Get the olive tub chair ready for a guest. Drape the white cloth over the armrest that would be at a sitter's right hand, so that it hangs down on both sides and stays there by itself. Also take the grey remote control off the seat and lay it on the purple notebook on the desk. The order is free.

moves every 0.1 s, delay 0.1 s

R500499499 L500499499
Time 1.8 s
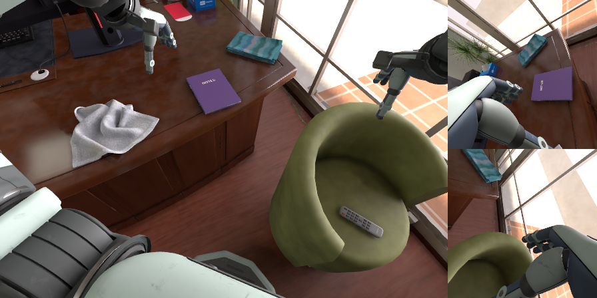C557 R577572328500600501534500594080t513490603i518589604m503590605r489590602e594515243 L466573358500600499466499406081t513510603i518411604m503411605r489410602e406529295

hold
Ri501500500r500491501
Rm501500500r500464495
R501500498i502500500m502500500r502446473
Rr502456456
Rr502479460
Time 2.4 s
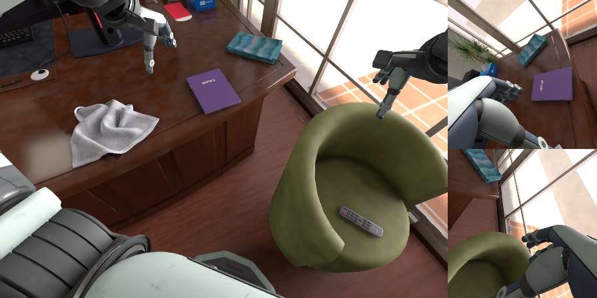C557 R577572328500600501534500594080t513490603i519589604m505590605r490544589e594515243 L466573358500600499466499406081t513510603i518411604m503411605r489410602e406529295

hold
hold
Rr500500497
hold
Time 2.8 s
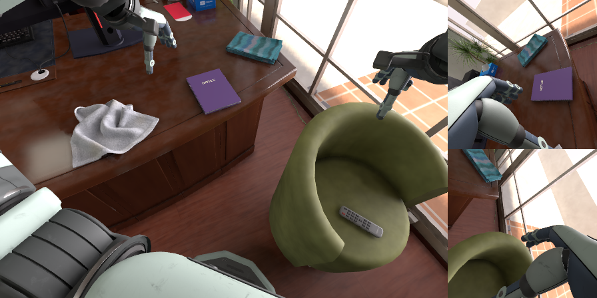C557 R577572328500600501534500594080t513489603i520589604m505590605r491534556e594515243 L466573358500600499465499406081t513510603i518411604m503411605r489410602e406529295

Li501500500r500509501
Lm501500500r500536496
Li502500500m502500500r502554473
Lr502545457
Lr502522461
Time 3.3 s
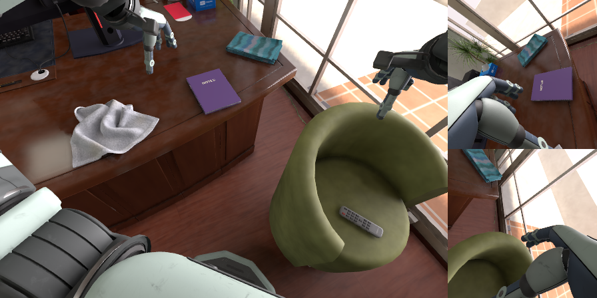C557 R577572328500600501534500594080t513489603i520589604m505590605r491534556e594515243 L466573358500600499465499406081t513510603i519411604m505411605r490456589e406529295

hold
Lr500501493
Ri500499501 Li500501501r500499496
R501501498t500504501i500494501m500496500 L501500498500501500500t500497501i500506501m500504500r500499497
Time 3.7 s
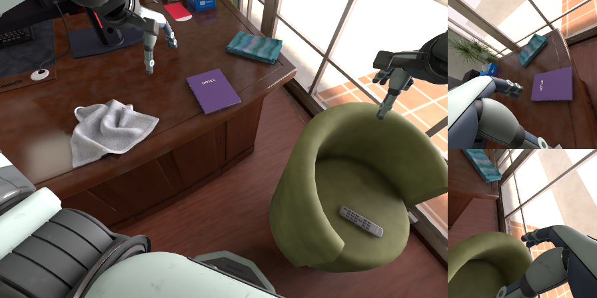C557 R577572328500600501534500594080t513489603i520589604m505590605r491534556e594515243 L466573358500600499465499406081t513511603i520411604m505411605r491467558e406529295

R503503498t500507501i500493501m500493500 L503500498500502500500t500493501i500507501m500507500
R507506497500501501500t500509501i500496500m500495500 L505500497501504500500t500490501i500504500m500505500
R512510495i500501499m500495500 L508500497501507500500t500496501i500499499m500505500
R517516493501502501500i500503498m500495500 L511500497501511501500t500496500i500497498m500505500
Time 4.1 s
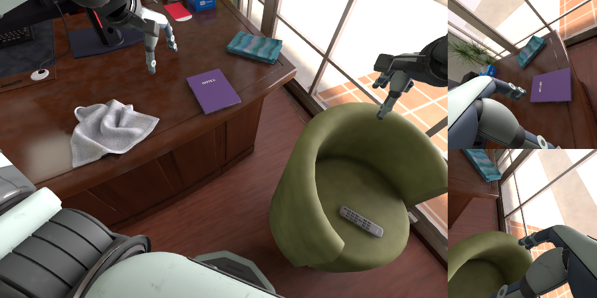C557 R579574327499600501535500594072t513497604i519579607m505584605r491534556e597516242 L468573357500600499461500408072t513503605i519421607m505416605r491466556e406530295

R521521492501502501500i500503498 L515501496501513501500i501497498
R526525490501503501500i501503498 L517502495501516500500i501497498
R531529489501503501500i501503498 L519502495501518500500i501497498
R533532488501503502500t500504500i501507498m500498500 L520502495502519500500t500497500i500494498m500502500
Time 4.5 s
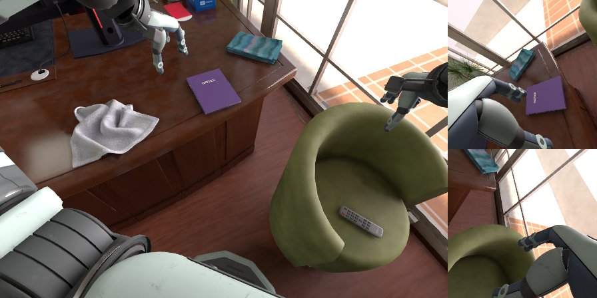C557 R588584324498600502538499592068t513499604i520579607m505579605r491534556e605522239 L474574356500600501443500418067t513500605i520421607m505421605r491466556e406530297

R534533488501503502500t500513501i500502500m500494500r500500498 L521502495502519501500t500487501i500499500m500507500r500500498
R534534487501503502500t499500500i500505498m501500500r501500500 L520502495502520501500t500501500i500495498m500499500r500500499
R534533487501504501500t500497500i500501499m500502500 L520502495502520500500i500498498m500498500
R534533488501504501500r500500501 L520502495501519500500i500497498r500500501
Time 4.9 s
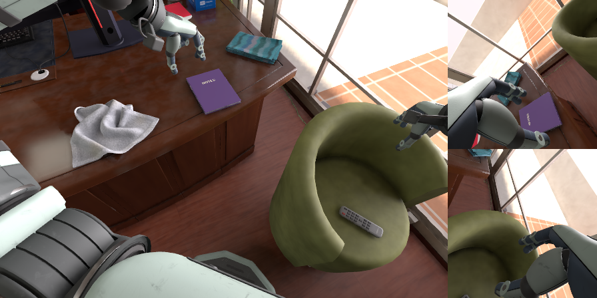C557 R602598320495600503543499591062t512505605i520582606m506577605r492534555e614532233 L482575355499600504422502437061t513495605i520420607m505423605r491466555e408530299

R534533488501503502500i500497500e518529487 L519502495501519500500i500498499
R534534488501503502500i500497500e517530486 L519503495502519501500i500497498
R534534488501504501500e514528487 L520503495502519501500i500497498
R533534488501504501500 L520502495501520500500t500492501i500496499m500504500r500500499
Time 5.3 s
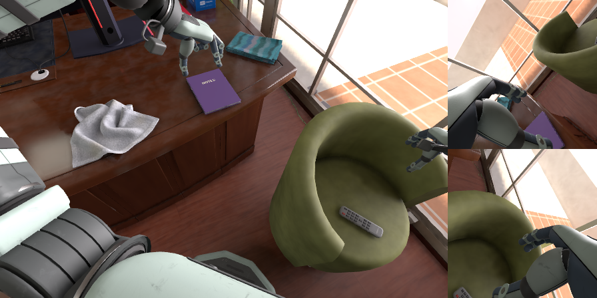C557 R617613315493600505547499588066t513500605i520579606m505579605r492534556e621544227 L490576353500600506408502461067t513500605i519421607m505421605r491466556e413530303

R531535489501503502500 L519502495501520500500t501481500i500501500m500509499r500500497
R528537490501503502500 L519502495502519500500t501472498i500507501m500514499
R526538491501503501500 L519503495502519500500t500507499i501493498m500496500r500500501
R524540491501503501500 L519503495501519500500i501493498
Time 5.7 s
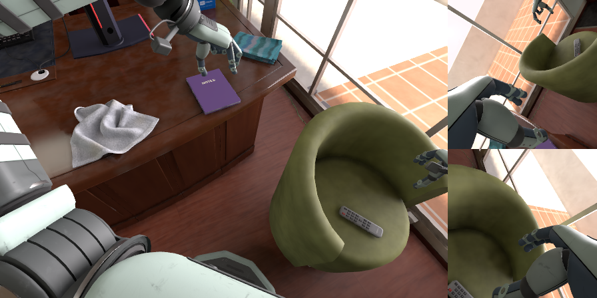C557 R631630311491599506552500585066t513500605i520579606m505579605r492534556e624553223 L500578351502600508400502493040t513481605i519426608m505431605r491466553e419529307

R522542492501503501500 L519503495501519501500i501491498
R519542493501502501500 L519502495502520501500i500496498
R517543493501502501500 L519502495502520500500i500496498
R514540494501502501500 L517503495501518500500i500496498
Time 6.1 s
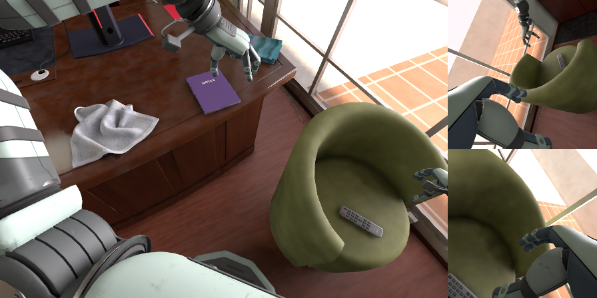C557 R639646308489599507555500584066t513500605i520579606m505579605r492534556e625560226 L507579350503600509402501518066t513500605i520421607m505421605r491466555e427527310

R512535495501502501500 L515502496501516500500t500497500i500494498m500501500
R510528496501502501500 L513502497501514500500t500487501i500498500m500506500r500500498
R508522497 L510501497501511500500t501478500i500503501m500510500
R505516497 L507501497501508500500t501480499i500506501m500510499r500500497
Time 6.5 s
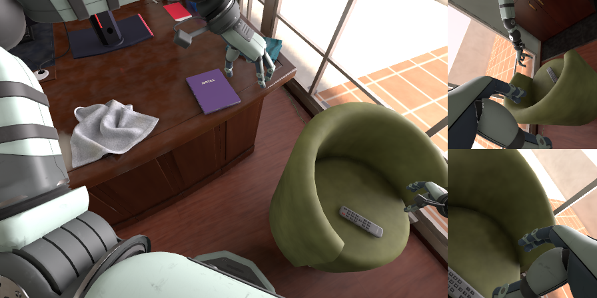C557 R644661306488599508557500582066t513500605i520579606m505579605r492534556e625566230 L514580348505599510408501540060t513494605i519419607m505424605r491466555e435526312

R503510498500501500500 L504500498501505500500t500511499i501498498m500495500r500500501
R501504499 L501500499500503500500
Lt499518500i501497498
Li500500499
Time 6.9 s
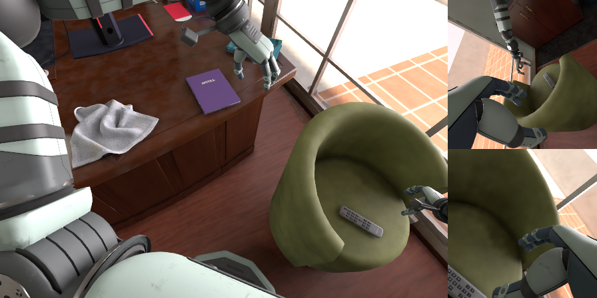C557 R646665306488599509558500582066t513500605i520579606m505579605r492534556e624568232 L516580348505599510411500546062t513496605i520420606m505423605r491466555e437526313

hold
R499499499
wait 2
R498498499 L498499498
L497499498e500503502
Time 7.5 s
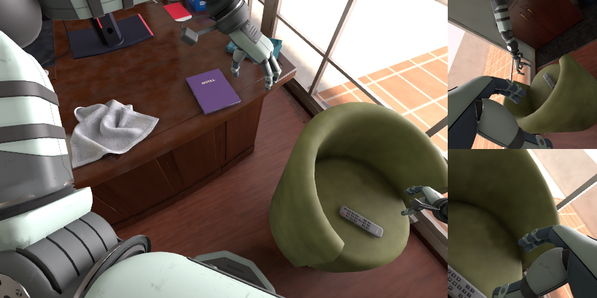C557 R646665306488599509558500582066t513500605i520579606m505579605r492534556e625568232 L516580348505599510411500546067t513501605i520421605m505421605r491466555e437526313

Le501503503
hold
R499499499
hold
R499503499e500507499 L499504499e503505501
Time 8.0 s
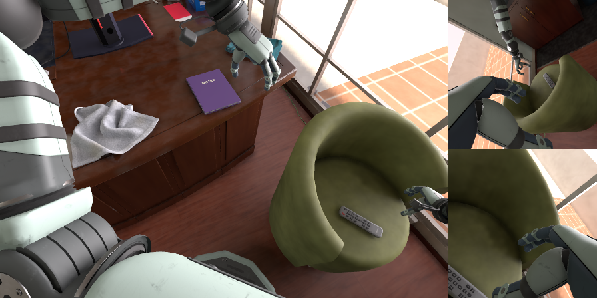C557 R646665305488599509558500582066t513500605i520579606m505579605r492534556e625568232 L516580348505599510411500546067t513501605i520421605m505421605r491466555e437527313

R499509500e500514499 L499510499e503512501
R499517499e500520501 L499518499e503519501
R499522500e499523503 L499523500e502522501
R499526500e499525505 L498527500e501524502
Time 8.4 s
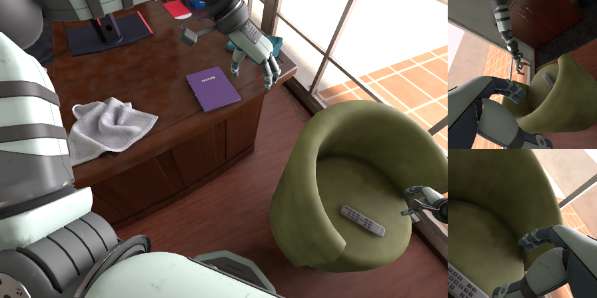C557 R646665306488599508558500582066t513500605i520579606m505579605r492534556e625570231 L516580348505599510411500546067t513501605i520421605m505421605r491466555e437528313

R499525499e499524505 L499525499e501524502
R499522499e500522503 L499522499e502523501
R499521499e500523502 L499521499e502523501
R499520500e500523501 L498520499e502522501
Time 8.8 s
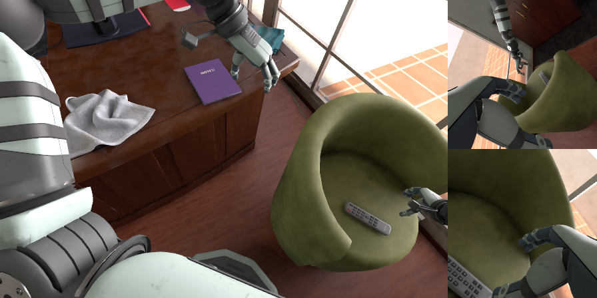C557 R646666305488599509558500582066t513500605i520579606m505579605r492534556e625570232 L516582348505599510411500546067t513501605i520421605m505421605r491466555e437528314

R500519499e500522501 L498520499e502521501
R500518499e500520501 L499519499e502520500
R499519499e500521502 L499520499e502521501
R499519500e500520502 L499519499e502521501
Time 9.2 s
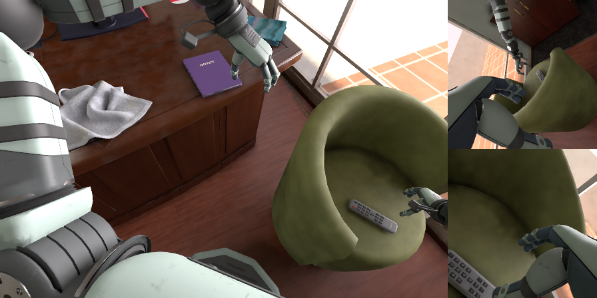C557 R646666306488599509558500582066t513500605i520579606m505579605r492534556e625569232 L516582348505599510411500546067t513501605i520421605m505421605r491466555e437527314

R499518500e500520502 L499519499e502521501
R499515500e500519500 L499516499e503520500
R499510499e500514498 L499510499e503515499
Le503507500
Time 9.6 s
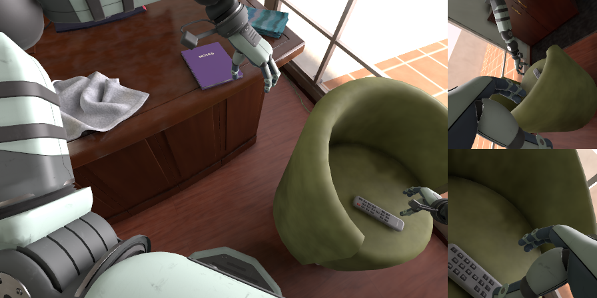C557 R646665305488599508558500582066t513500605i520579606m505579605r492534556e625569231 L516581348505599510411500546067t513501605i520421605m505421605r491466555e437527313

hold
hold
L498501500
hold
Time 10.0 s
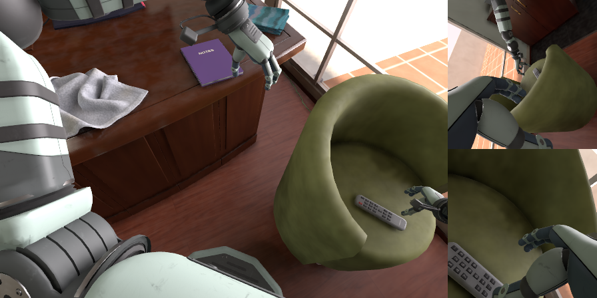C557 R646665306488599509558500582066t513500605i520579606m505579605r492534556e625568231 L516580348505599510411500546067t513501605i520421605m505421605r491466555e437527313

R499501500
R498506499
R497514499
R496525499
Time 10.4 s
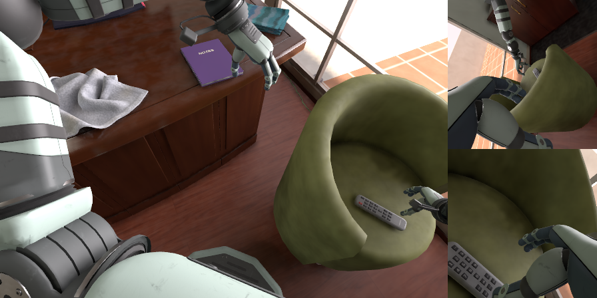C557 R645667306488599509558500582066t513500605i520579606m505579605r492534556e625570233 L516580348505599510411500546067t513501605i520421605m505421605r491466555e437527313

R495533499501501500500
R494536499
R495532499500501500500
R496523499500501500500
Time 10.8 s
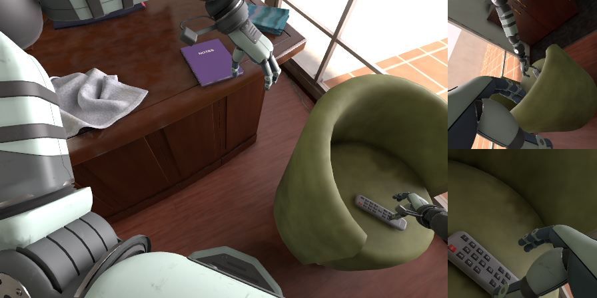C557 R644680305488599509558500581066t513500605i520579606m505579605r492534556e622579240 L516580348505599510411500546067t513501605i520421605m505421605r491466555e437527313

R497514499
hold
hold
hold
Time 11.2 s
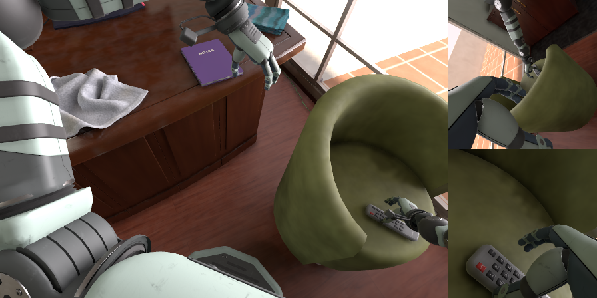C557 R643686305488599509559500581066t513500605i520579606m505579605r492534556e621581241 L516580348505599510411500546067t513501605i520421605m505421605r491466555e437527313

R499499500
R500498498
R504495494
R509493488500501500500
R513495481
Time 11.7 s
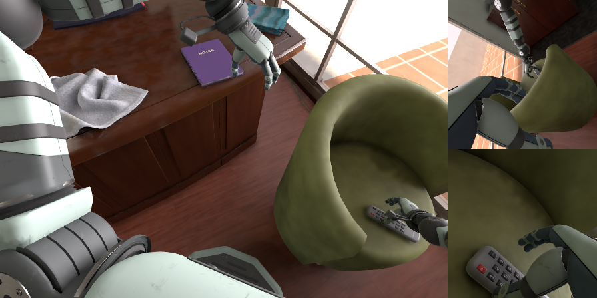C557 R644685304488599509559500581066t513500605i520579606m505579605r492534556e622580239 L516580348505599510411500546067t513501605i520421605m505421605r491466555e437527313

R515499478500501500500
R513503481
R508504488500501500500
R503503494
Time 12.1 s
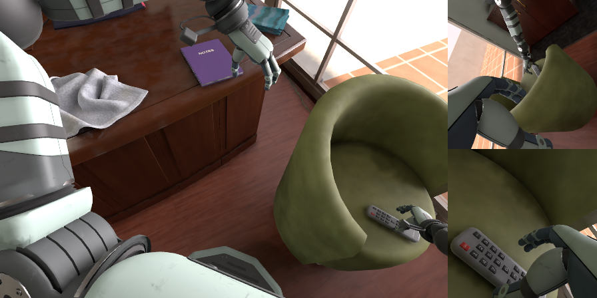C557 R650685296488599509560500580066t513500605i520579606m505579605r492534556e623581235 L516580348505599510411500546067t513501605i520421605m505421605r491466555e437527313

hold
hold
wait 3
R499498501
hold
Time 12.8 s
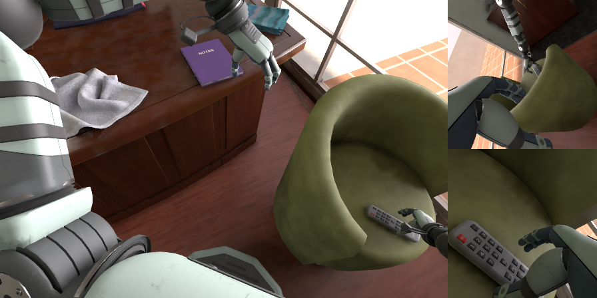C557 R650686295488599509561500579066t513500605i520579606m505579605r492534556e623581235 L516580348505599510411500546067t513501605i520421605m505421605r491466555e437527313

hold
hold
R500500499
R500502499
R499504500
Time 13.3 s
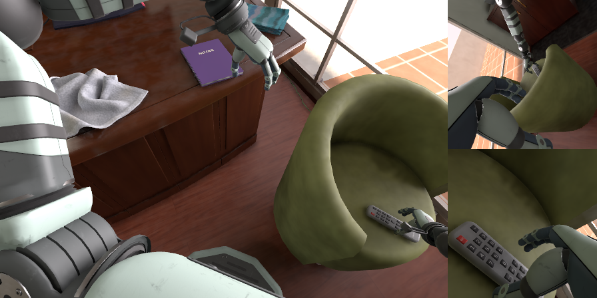C557 R650686295488599509561500579066t513500605i520579606m505579605r492534556e623581235 L516580348505599510411500546067t513501605i520421605m505421605r491466555e437527313

R498505500
R499505499
R500504499
R499505500
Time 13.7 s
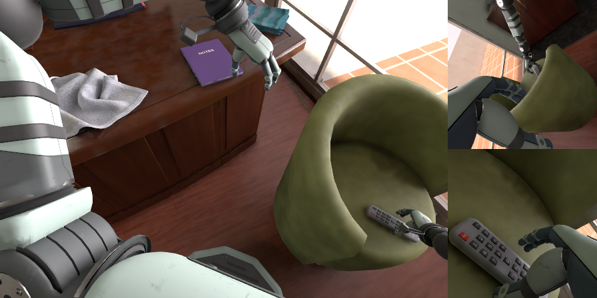C557 R650688295488599509561500579066t513500605i520579606m505579605r492534556e623583236 L516580348505599510411500546067t513501605i520421605m505421605r491466555e437527313

R499505500
R499505500
R499505499
R499505499
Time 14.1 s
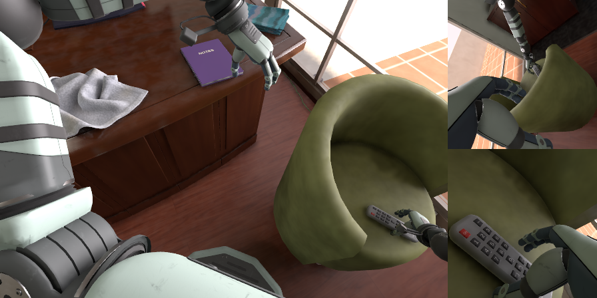C557 R650691296488599509561500579066t513500605i520579606m505579605r492534556e622586238 L516580348505599510411500546067t513501605i520421605m505421605r491466555e437527313

R500504499
R499505499
R499505500
R499498499
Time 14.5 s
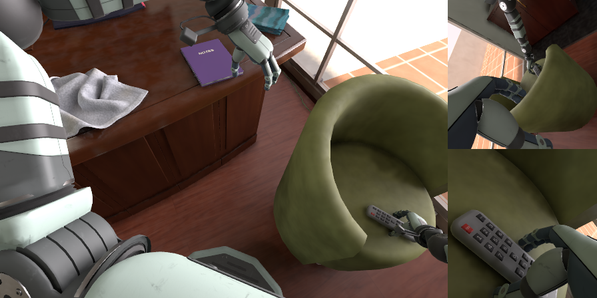C557 R651693296488599510561499579066t513500605i520579606m505578605r492534556e621588239 L516580348505599510411500546067t513501605i520421605m505421605r491466555e437527314

hold
hold
hold
hold
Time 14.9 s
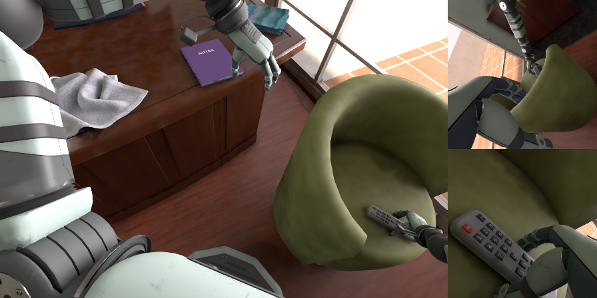C557 R650692295488599509561500579066t513500605i520579606m505579605r492534556e621587238 L516580348505599510411500546067t513501605i520421605m505421605r491466555e437527313

hold
Rt500502500i500499500m500497500
Rt500504500i500497500m500495500
Rm500495500
R499499500t500504500i500497500m500495500
Rt500504500i500497500m500495500
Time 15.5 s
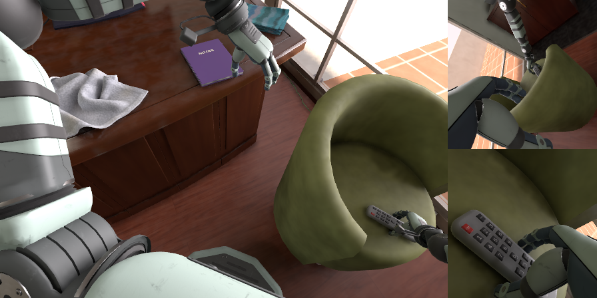C557 R650692295488599509561500579059t513504605i520576606m505574605r492534556e621587238 L516580348505599510411500546067t513501605i520421605m505421605r491466555e437527313

Rt500504500m500495500
Rt500504500i500497500m500495500
Rt500504500i500497500m500495500
Rt500504500m500495500
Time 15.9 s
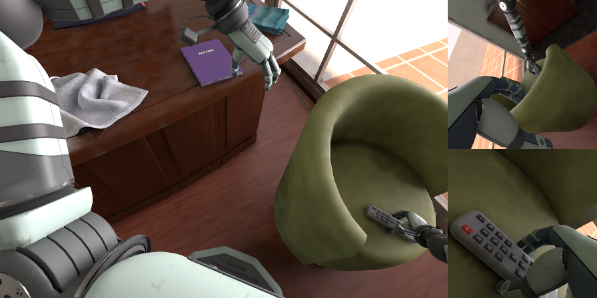C557 R650692295488599509561500579050t513508605i520573606m505569605r492534556e621587238 L516580348505599510411500546067t513501605i520421605m505421605r491466555e437527313

Ri500497500m500495500
Rt500504500i500497500m500495500
Rt500499500i500497500m501500500
Ri500497500m500501500
Ri500496500
Ri500495500
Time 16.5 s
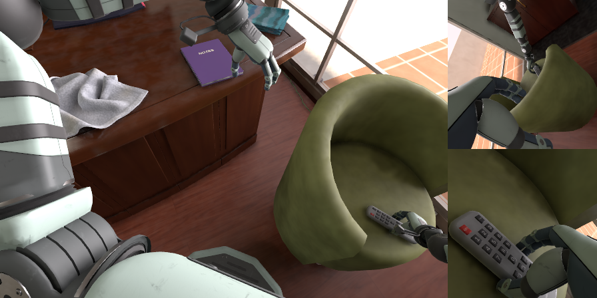C557 R650692295488599509561500579046t513509605i520568606m505567606r492534556e621587238 L516580348505599510411500546067t513501605i520421605m505421605r491466555e437527313

Ri500495500
Ri500494500
Rt500510499i500495499m500495499r500500499
Rt501523496i499491498m500489497r500500497
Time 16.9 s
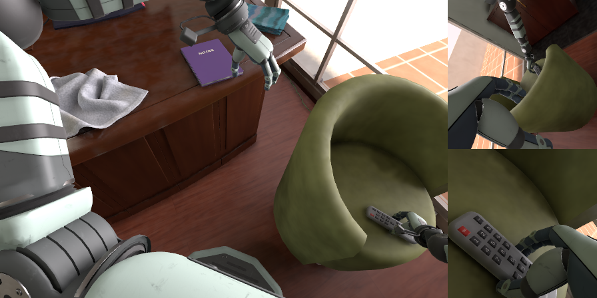C557 R650692295488599509561500579044t513508605i520563606m505566605r492534556e621587238 L516580348505599510411500546067t513501605i520421605m505421605r491466555e437527313

Rt503535491i499485496m500484495
hold
Rt503534490i498481495m499483495r500500498
Rm499483495r500500498
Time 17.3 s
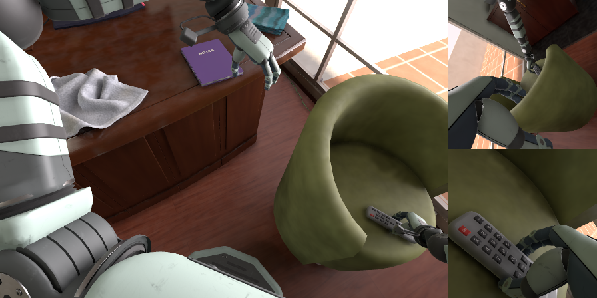C557 R650693295488599509561500579040t512511604i520564605m505564605r492534553e621587238 L516580348505599510411500546067t513501605i520421605m505421605r491466555e437527313

Rr500500498
hold
R500497500r500500498
R500494500
R499488499
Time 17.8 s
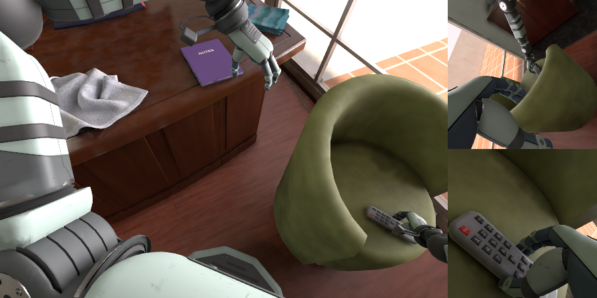C557 R650692296488599509561500579040t513511604i520564605m505564605r492534550e622586238 L516580348505599510411500546067t513501605i520421605m505421605r491466555e437527313

R499480499500499499500r500501498
R499470500500498499500
R499460501500496500500
R498452501500494500500
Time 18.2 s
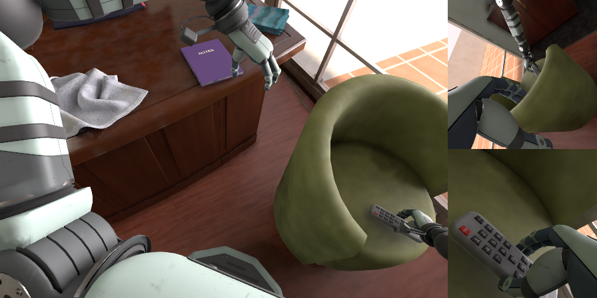C557 R650681296488599509558500581040t513511604i520564605m505564605r492535548e624577233 L516580348505599510411500546067t513501605i520421605m505421605r491466555e437527313

R497447501500492500500r500501499
R497445501499490500500e503474470
R497443502499489500500e501478471
R496443502500489500500
